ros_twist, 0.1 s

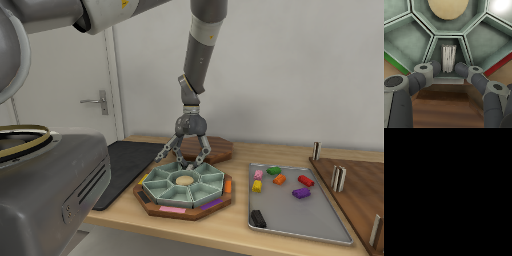R 559 -224 866, -11 4 -99, 24 97 1, 23, tips 0 -24 176, 30 118 163, 0 22 178, -30 116 164. Base. Camera -155 -222 1193, 96 -1 -27, -2 -100 -2

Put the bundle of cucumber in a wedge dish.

twist: {linear: {x: 0.000, y: 0.000, z: 0.000}, angular: {x: 0.00, y: 0.00, z: 0.00}}
gripper: {position: 0.023}
thumb: {thumb_x: 0.000, thumb_y: 0.000, thumb_z: 0.000}
index: {index_x: 0.000, index_y: 0.010, index_z: -0.011}
middle: {middle_x: 0.000, middle_y: 0.000, middle_z: 0.000}
ring: {ring_x: 0.000, ring_y: 0.025, ring_z: -0.018}
cmd_vel: {linear: {x: 0.000, y: 0.000}, angular: {z: 0.00}}
